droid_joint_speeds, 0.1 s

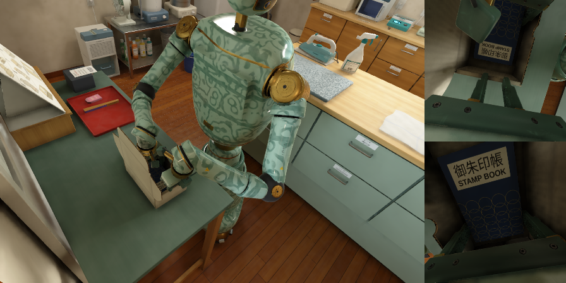R joints 51 9 -63 90 89 -129 22, 434 -20 18, 0 -1 -100, 100 -2 0, 99. L joints 39 28 -38 113 103 -132 10, 425 130 80, 1 -25 -97, -100 2 -1, 29. Torso joints 325. Base. Camera 712 505 785, -54 -45 -71, -73 68 12

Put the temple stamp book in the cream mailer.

[0.01, 0.00, 0.00, -0.01, 0.00, -0.01, 0.01, 0.19, 0.00, 0.00, 0.00, 0.00, 0.00, 0.00, 0.00, 0.73, 0.000, 0.000, 0.000, 0.00]
